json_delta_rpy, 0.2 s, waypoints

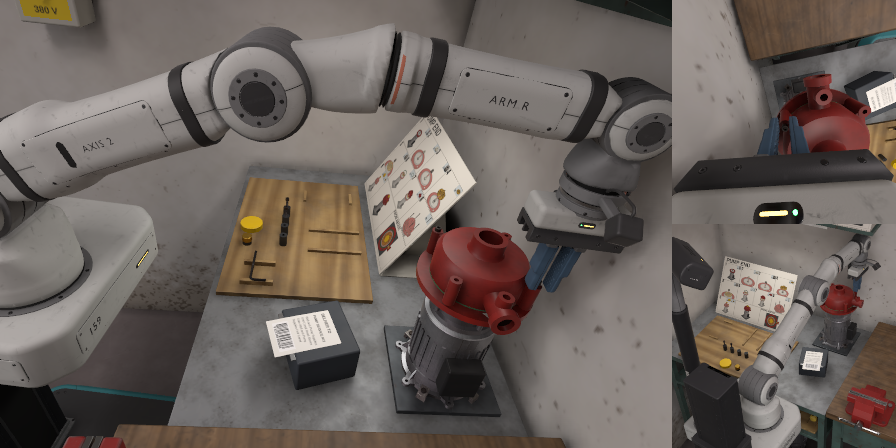R 793 -10 291, 0 0 -100, -100 2 0, 14. Base. Camera 507 -429 637, 1 82 -58, 99 7 11

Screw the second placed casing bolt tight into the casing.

{"arm": {"position": {"x": 1.5, "y": -0.7, "z": 0.6}, "rotation": {"roll": 0.0, "pitch": 0.0, "yaw": 12.5}}}
